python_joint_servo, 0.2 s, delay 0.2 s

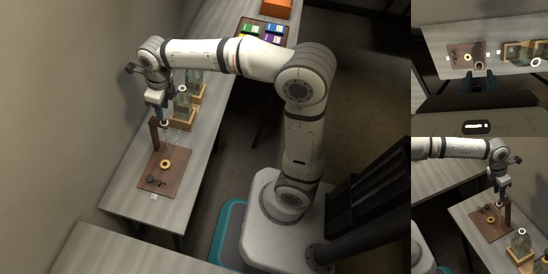R joints 11 12 100 0 69 -11, 527 -95 276, 0 -1 -100, 0 -100 1, 34. Torso joints 404. Camera 269 402 948, 12 -54 -83, -96 -28 5
arm.servo_j([0.199, 0.204, 1.739, -0.006, 1.199, -0.193])
arm.gripper.move(0.034)
torso.move(0.404)

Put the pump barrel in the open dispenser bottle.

arm.servo_j([0.197, 0.224, 1.788, -0.005, 1.130, -0.191])
